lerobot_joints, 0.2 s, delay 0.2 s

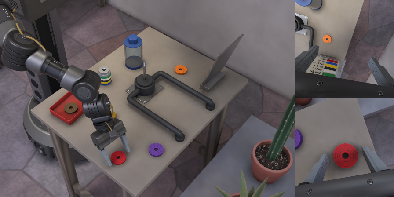R joints 90 27 -117 57 -47 -3 -46, 748 -355 21, 43 -7 -90, -16 -99 0, 74. L joints 132 17 -132 77 -74 45 141, 591 250 326, 0 0 -100, 0 100 0, 110. Torso joints 694. Base. Camera 1276 -863 1119, -41 53 -74, 79 62 0
{"right_j1.pos": 89.6, "right_j2.pos": 27.3, "right_j3.pos": -117.2, "right_j4.pos": 56.9, "right_j5.pos": -47.2, "right_j6.pos": -3.3, "right_j7.pos": -46.2, "right_grip.pos": 67, "left_j1.pos": 132.5, "left_j2.pos": 16.9, "left_j3.pos": -132.1, "left_j4.pos": 77.2, "left_j5.pos": -73.9, "left_j6.pos": 45.0, "left_j7.pos": 141.4, "left_grip.pos": 100, "t1.pos": 694.1, "forward.pos": 0.0, "left.pos": 0.0, "turn_left.pos": 0.0}

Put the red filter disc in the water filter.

{"right_j1.pos": 89.1, "right_j2.pos": 27.2, "right_j3.pos": -117.2, "right_j4.pos": 56.5, "right_j5.pos": -46.8, "right_j6.pos": -3.4, "right_j7.pos": -46.4, "right_grip.pos": 67, "left_j1.pos": 132.5, "left_j2.pos": 16.9, "left_j3.pos": -132.1, "left_j4.pos": 77.2, "left_j5.pos": -73.9, "left_j6.pos": 45.0, "left_j7.pos": 141.4, "left_grip.pos": 100, "t1.pos": 694.1, "forward.pos": -0.1, "left.pos": 0.0, "turn_left.pos": 0.0}
